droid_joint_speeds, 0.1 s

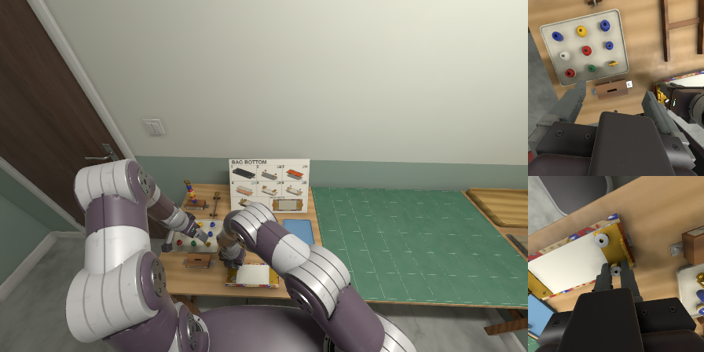R joints -48 59 21 76 0 24 -119, 353 138 49, -1 -1 -100, 22 98 -1, 18. L joints 23 17 39 102 42 16 -86, 416 296 189, 23 -10 -97, -38 -92 1, 94. Torso joints 810. Base. Camera 25 5 890, 72 2 -69, 3 -100 0

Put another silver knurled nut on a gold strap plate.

[0.01, 0.04, 0.00, -0.03, 0.03, 0.01, 0.92, 1.00, 0.00, 0.00, 0.00, 0.00, 0.00, 0.00, 0.00, 0.00, 0.000, 0.000, 0.000, 0.00]
